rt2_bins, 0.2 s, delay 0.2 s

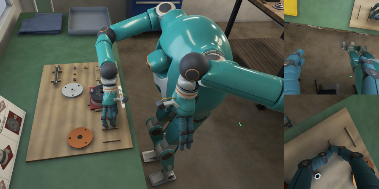R 398 160 34, 4 46 -89, 57 72 40, 8, tips 0 -7 145, 12 5 146, -12 31 147. L 233 399 265, 1 0 -100, 0 -100 0, 126, tips 0 75 145, 12 -74 147, -12 -74 147. Base. Camera 498 779 822, -25 -67 -69, -96 28 7

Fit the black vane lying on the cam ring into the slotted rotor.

0 128 125 134 109 130 125 255 128 128 128 128 128 128 128 128 128 128 128 128 128 128 128 0 128 128 128 128 128 128 128 128 128 128 128 128
